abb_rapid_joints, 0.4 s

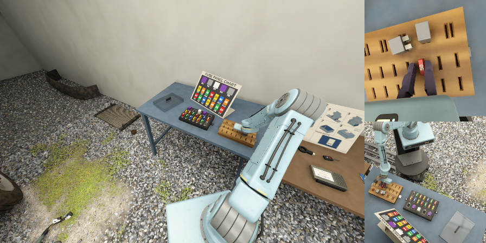R joints 55 48 20 109 -134 18 -62, 517 -392 55, 43 -38 -82, -67 -75 -1, 19. Torso joints 540. Base. Head -12 43. Camera 21 168 713, 72 -15 -68, -20 -98 0
MoveAbsJ [54.8,47.5,20.1,108.7,-134.1,18.4,-61.7], vmax, fine, tool0;
g_MoveTo 18.6;
Set_torso [540.4];
Set_base [0.0,0.0,0.0];
Set_head [-11.5,42.9];

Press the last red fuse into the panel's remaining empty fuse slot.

MoveAbsJ [54.8,47.6,20.2,108.7,-134.3,18.7,-61.6], vmax, fine, tool0;
g_MoveTo 0.0;
Set_base [-0.1,-0.1,0.0];
Set_head [-11.3,42.9];
